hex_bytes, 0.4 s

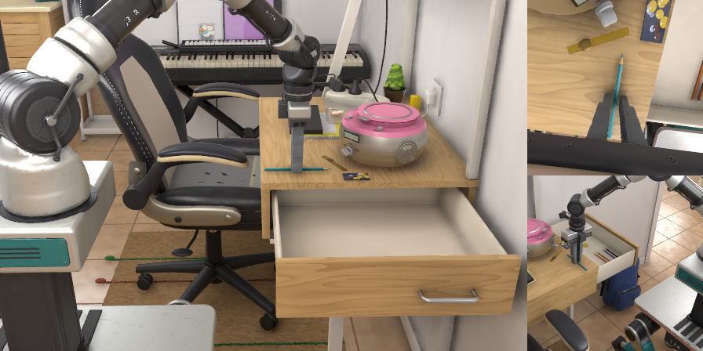R 75 558 1265, 0 100 0, 1 0 -100, 16. Camera 701, 0 42 91, 100 1 0

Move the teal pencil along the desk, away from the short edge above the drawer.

8097BC78E800800800FF2
